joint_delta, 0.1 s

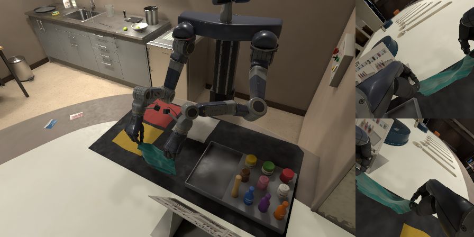R joints 22 36 -18 88 14 -83 9, 597 -251 175, 4 12 -99, 99 -13 2, 0, tips 17 39 124, 19 53 124, 7 45 63, -11 43 56, -22 42 51. L joints 1 66 -67 63 34 -66 51, 623 -77 175, 0 -12 -99, -99 16 -2, 0, tips 17 -41 123, 18 -54 124, 6 -45 63, -10 -43 56, -22 -42 51. Torso joints 791. Base. Camera 1193 233 989, -67 -31 -67, -38 92 -4

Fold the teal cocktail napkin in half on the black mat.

R506468499523496505496500t500515494i501486494m500500501r500500500l500500500 L510481493526489491512500t501485494i501514494m500500500r500500500l500500500 B500500500
